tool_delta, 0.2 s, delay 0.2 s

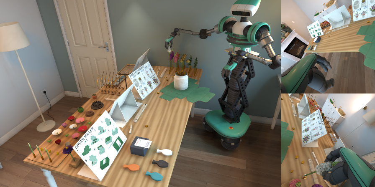R 277 801 2444, 1 100 0, -95 1 -32, 23, tips 15 27 124, 24 66 125, 6 65 126, -10 44 55, -22 42 51. L 670 827 1612, 0 100 0, 94 0 35, 28, tips 15 -25 124, 24 -68 126, 6 -69 125, -10 -40 66, -21 -39 60. Base. Camera 1152, -4 50 87, 100 9 0

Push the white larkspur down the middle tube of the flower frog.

R584520455502499494485t501521493i499491497m500489495r500499500l500500500 L500500500500500500500t500500500i500500500m500500500r500499500l500500500 B500500500
